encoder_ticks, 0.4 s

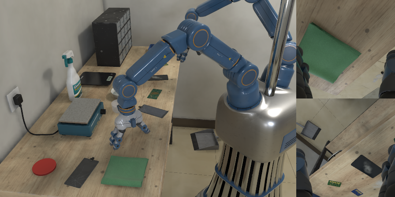R joints -39 42 -6 90 -14 61 -47, 440 79 175, 0 0 -100, 0 100 0, 115, tips 0 -72 116, 15 70 117, -15 70 117. L joints 77 25 -5 78 -1 59 5, 112 698 102, -1 -3 -100, -9 -100 3, 115, tips 0 72 116, 15 -71 117, -15 -71 117. Torso joints 214. Camera -650 1145 784, 71 -50 -51, -59 -81 -3
1603,2521,1981,3073,1884,2740,1510,115,0,-72,116,15,70,117,-15,70,117,2921,2334,1993,2941,2034,2715,2103,115,0,72,116,15,-71,117,-15,-71,117,214

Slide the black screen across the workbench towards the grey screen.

1603,2521,1981,3072,1884,2740,1510,115,0,-72,116,15,70,117,-15,70,117,2910,2526,1997,2623,2036,2851,2102,115,0,72,116,15,-71,117,-15,-71,117,214
